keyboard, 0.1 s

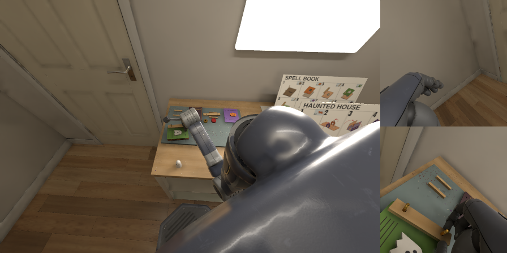R -27 596 469, -2 100 2, -7 -2 100, 8, tips 17 31 106, 18 62 108, 6 45 62, -10 43 56, -22 42 51. L -478 328 -125, -14 93 34, 91 25 -32, 96, tips 15 12 123, 21 -106 124, 4 -106 125, -13 -107 122, -28 -104 102. Base. Head -41 52. Camera 627, 0 79 62, 100 0 0

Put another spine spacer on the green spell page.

R> x8 thumb 0 -1 1 index 0 1 1
